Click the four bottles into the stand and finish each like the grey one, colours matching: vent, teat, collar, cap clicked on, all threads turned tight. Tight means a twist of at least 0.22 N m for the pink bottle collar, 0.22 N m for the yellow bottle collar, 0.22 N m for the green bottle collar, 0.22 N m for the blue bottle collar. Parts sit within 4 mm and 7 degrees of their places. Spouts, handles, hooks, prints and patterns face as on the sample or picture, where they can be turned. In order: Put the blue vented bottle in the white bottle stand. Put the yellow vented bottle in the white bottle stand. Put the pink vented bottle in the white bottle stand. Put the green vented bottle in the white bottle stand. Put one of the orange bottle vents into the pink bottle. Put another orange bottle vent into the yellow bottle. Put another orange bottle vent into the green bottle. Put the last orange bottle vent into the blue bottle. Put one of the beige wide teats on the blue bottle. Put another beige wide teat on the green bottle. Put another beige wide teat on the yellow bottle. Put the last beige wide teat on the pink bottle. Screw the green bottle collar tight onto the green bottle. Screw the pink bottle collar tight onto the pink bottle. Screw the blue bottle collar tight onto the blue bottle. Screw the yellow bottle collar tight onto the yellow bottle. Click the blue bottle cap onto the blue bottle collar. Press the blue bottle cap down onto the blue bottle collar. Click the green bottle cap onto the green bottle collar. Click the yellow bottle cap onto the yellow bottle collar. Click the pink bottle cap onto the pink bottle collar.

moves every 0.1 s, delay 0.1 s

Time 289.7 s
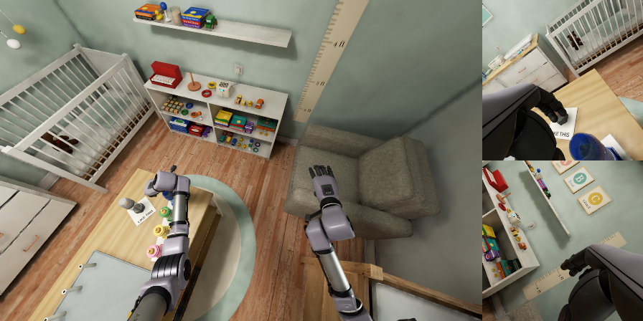C561 R577660312530582549482455587096t515488623i526605624m505606625r484606622l460602603e580649190 L397698318500600500599500484073t515497624i524409625m505409625r489460566l473462559e446645236

Lt500512499i501490500m500488500r498471551l499490539
Lt500511498i501490498m500487499r496443549l492457547
Lr495443527l487436528
Lm500496500r497466506l490451506
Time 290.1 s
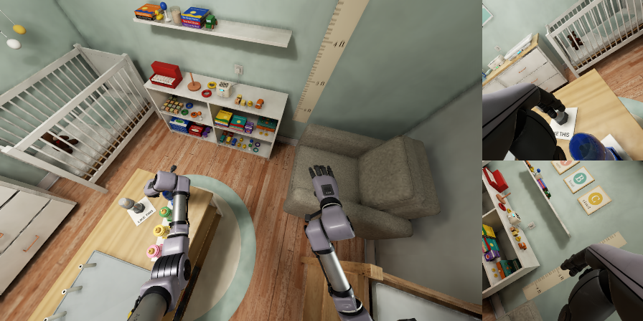C561 R577660312530582549482455587096t515488623i526605624m505606625r484606622l460602603e580649190 L397698318500600500599500484096t515510623i526397625m505396625r486422622l469439607e446645236

Lr498484498l495474494
Li500499500r499490499l498491496
Ll499495497
hold
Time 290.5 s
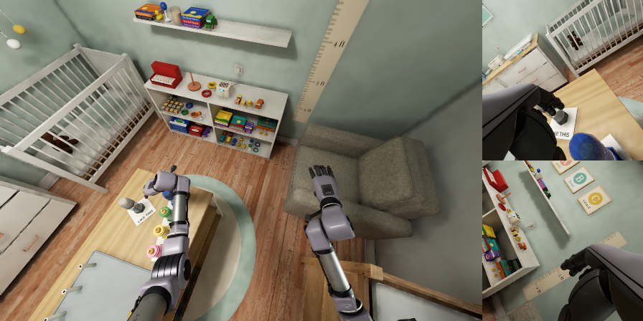C561 R577660312530582549482455587096t515488623i526605624m505606625r484606622l460602603e580649190 L397698318500600500599500484096t515512623i526394624m505394625r484395622l461400604e446645236

hold
hold
hold
L500509500t500493501i499505501m500501500r500502500l501503501
L500517499t500490501i499509501m500505500r500505500l501505502
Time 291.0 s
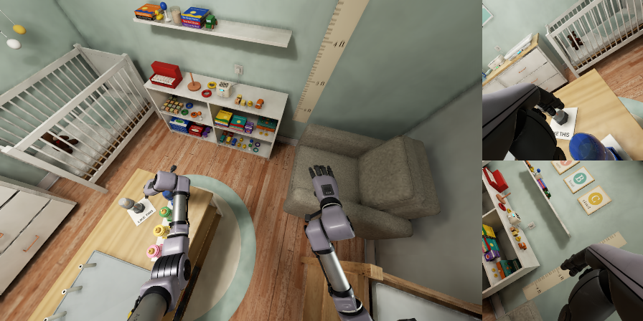C561 R577660313530582549482455587096t515488623i526605624m505606625r484606622l460602603e580649190 L397698318500600500599500484096t515512623i526394624m505394625r484393622l461402605e446645237

L500514499t500490501i499511501m500508500r501508500l501505502
Lt500492501i499506500m500510500r501510500l501503501
Lt500494500i499505500m500511500r501510500
Lt500496500i500504500m500505500r500504500
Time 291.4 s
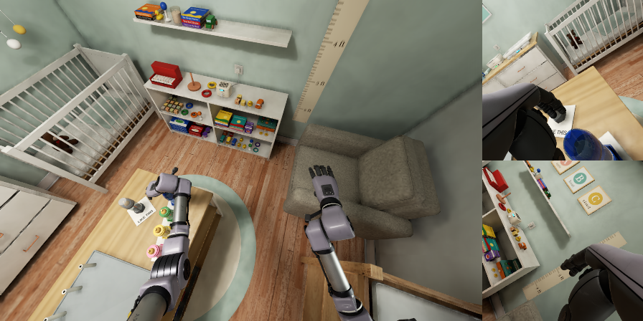C561 R577660313530582549482455587096t515488623i526605624m505606625r484606622l460602603e580649190 L397703318500600500599500484080t515500624i525406625m505403625r485404622l463412609e446645237

Lm500505500r500504500
L500502500t500493500i500504500m500502500
L501513500501500500500t500499500i500501500
L501524500t500501500
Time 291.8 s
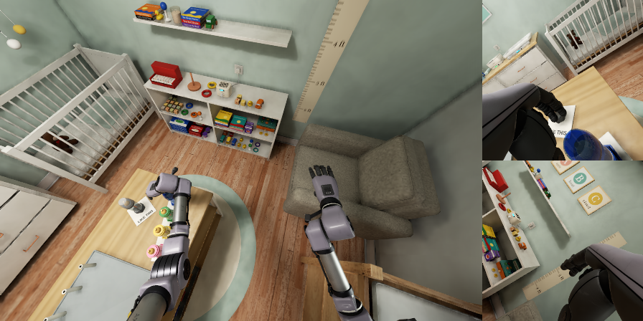C561 R577660313530582549482455587096t515488623i526605624m505606625r484606622l460602603e580649190 L397703318500600500599500484071t515496624i524410625m505409625r485408622l464413610e446645237

L501530499
L500530500
L500527500
L500521500
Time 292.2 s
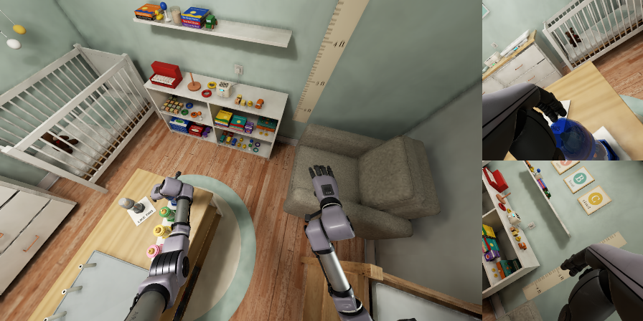C561 R577660312530582549482455587096t515488623i526605624m505606625r484606622l460602603e580649190 L398716318500600500599500484072t515496624i524410625m505409625r485409622l464413610e444643240

L500512500
hold
hold
hold
Lt500497500i500502500m500502500l500501500
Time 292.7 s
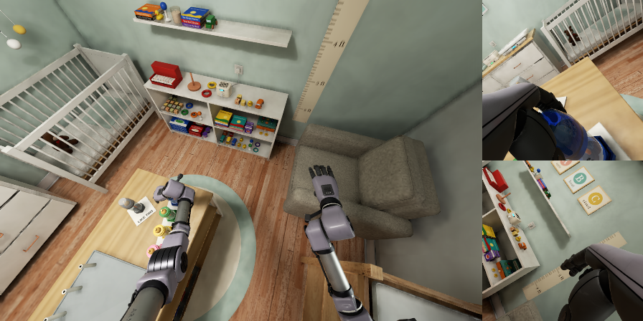C561 R577660312530582549482455587096t515488623i526605624m505606625r484606622l460602603e580649190 L398720318500600501599500484072t515497624i524410625m505409625r485409622l464413610e444642241

Lt500494500i500505500m500505500r500504500l501503500
Lm500505500l501503500
Lt500495500i500505500m500505500r500504500l500500499
Lt500495500i500505500m500505500r500504500l499497498
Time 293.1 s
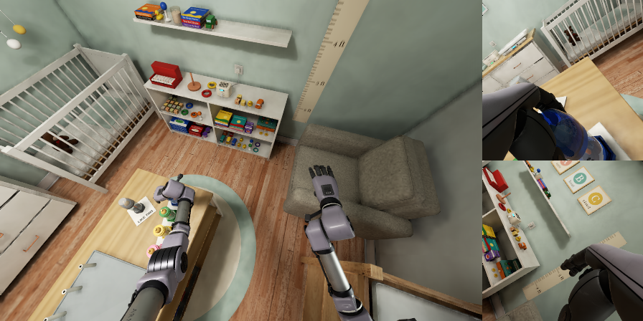C561 R577660312530582549482455587096t515488623i526605624m505606625r484606622l460602603e580649190 L398720318500600501599500484062t515491624i524415625m505414625r486412622l465420611e444642241

Lt500495500i500505500m500505500r500504500l499496498
Lt500496500i500505500m500505500r500504500l498492498
Lt500496500i500505500m500505500r500505500
Lt500501500i500501500m500505500r500505500
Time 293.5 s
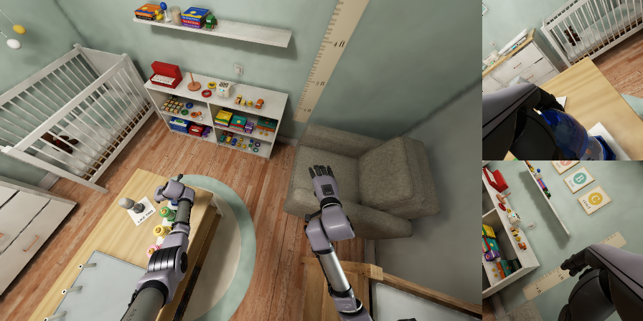C561 R577660313530582549482455587096t515488623i526605624m505606625r484606622l460602603e580649190 L398720318500600501599500484051t515487624i523420625m505420625r486418622l464415610e444642241

Lm500505500r500505500
Lt501485498i499508499m500503499r501506500
Lt502468494i499516498m500507498l499500500
Lt504457486i498522495m500511496l500501500
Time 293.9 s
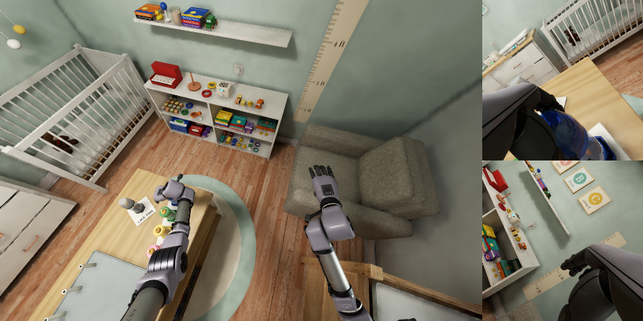C561 R577660312530582549482455587096t515488623i526605624m505606625r484606622l460602603e580649190 L397720318500600501599500484048t515485624i523421625m505422625r487424622l464413610e444642241

Lt504460487i498523495m500513496
L499500500t504460486i498525494m500516496r500503499
Ll500501500
Lr500502500l500501500
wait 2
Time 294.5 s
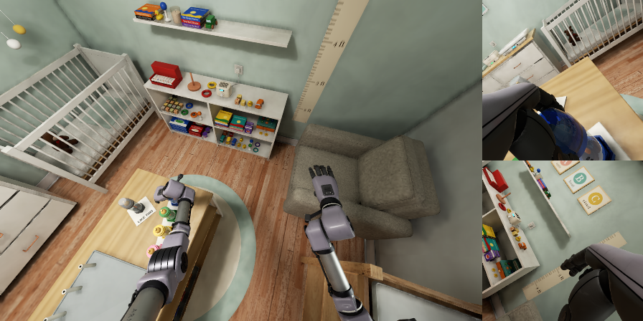C561 R577660313530582549482455587096t515488623i526605624m505606625r484606622l460602603e580649190 L398721318500600501599500484046t514483624i523421625m505421625r487428622l464415610e444642241

L499502500t506455483i498528493m500517496l500501500
L499505500t506453481i498529492l500501500
L499507499500500500500l500501500
L499510499l500501500
L500513498t506452480i498527493m500515496
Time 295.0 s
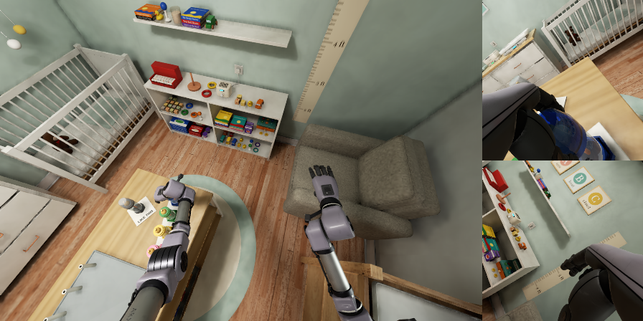C561 R577660313530582549482455587096t515488623i526605624m505606625r484606622l460602603e580649190 L398721319500600501599501485046t513484624i523423625m505422625r487428622l464417610e444641242

L502515495
L504515493
L504516492
L505516491
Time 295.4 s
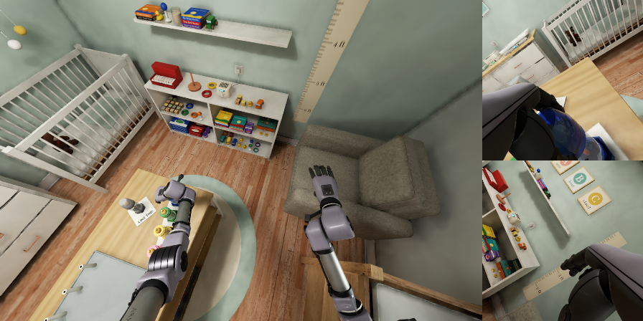C561 R576660313530582549482455587096t515488623i526605624m505606625r484606622l460602603e580649190 L398721319499600501599501485045t513483624i523423625m505422624r487428622l464417610e444642242

L505516491
L505517490
L505517490
L506518490
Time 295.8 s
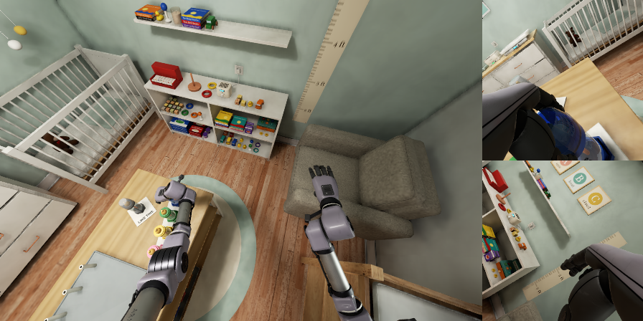C561 R576662310530582549482455587096t515488623i526605624m505606625r484606622l460602603e581650188 L398723315499600502599501485045t513482623i523422625m505421624r487428622l464417610e445644238

hold
L506518489
hold
hold
L505519490
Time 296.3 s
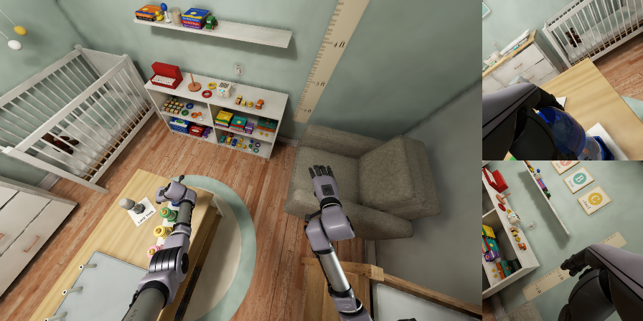C561 R576661310530582549482455587096t515488623i526605624m505606625r484606622l460602603e581650188 L398723315499600502599502485045t513482623i523421625m505421624r487428622l464417610e445644238

L506521489
L506522488
L506523488
L507523488
